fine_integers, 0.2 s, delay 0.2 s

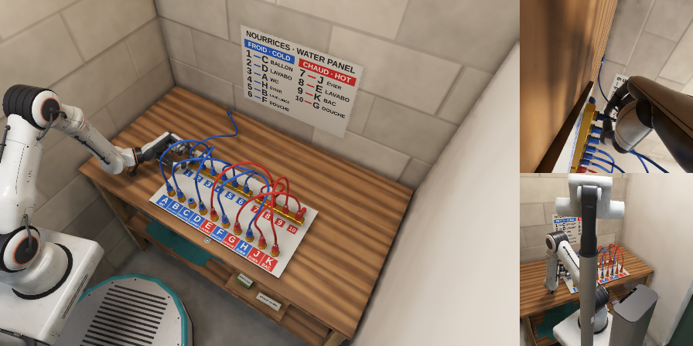R 627 -243 71, 1 -95 -32, 99 -4 14, 0, tips 19 51 155, 26 80 158, 9 64 89, -14 61 79, -31 60 72. Base. Camera -133 -710 1124, 58 15 -80, 24 -97 0
62691,-24285,7132,15196,13153,-9417,0,1901,5111,15480,2607,8013,15807,940,6442,8893,-1434,6071,7948,-3111,5955,7217,0,0,0

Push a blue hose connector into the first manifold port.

62827,-24183,7462,14983,13849,-10161,15,2660,7399,14272,3072,5616,14172,943,6445,8885,-1471,6080,7945,-3033,5918,7268,6,6,2
